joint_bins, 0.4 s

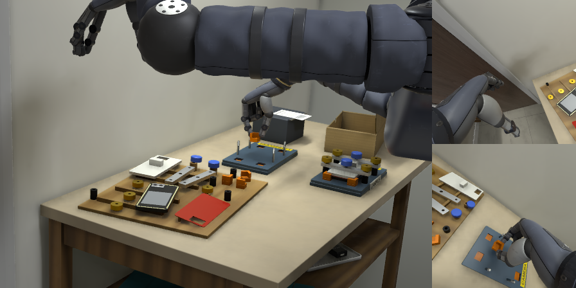R joints 7 44 22 82 49 -75 -10, 482 -568 86, -7 11 -99, 98 -18 -9, 7, tips 16 30 124, 16 60 125, 6 45 63, -11 42 56, -22 42 50. L joints 86 13 -67 86 49 -97 62, 611 -4 357, 0 0 -100, -100 0 0, 96, tips 15 12 123, 21 -106 124, 4 -106 125, -13 -107 122, -28 -104 102. Torso joints 751. Base. Camera 72 1142 578, 28 -92 -29, -95 -30 6

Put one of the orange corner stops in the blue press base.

184 149 109 26 147 138 65 0 128 128 128 128 128 128 128 128 128 128 128 128 128 128 128 128 128 128 128 128 128 128 255 128 128 128 128 128 128 128 128 128 128 128 128 128 128 128 128 128 128 128
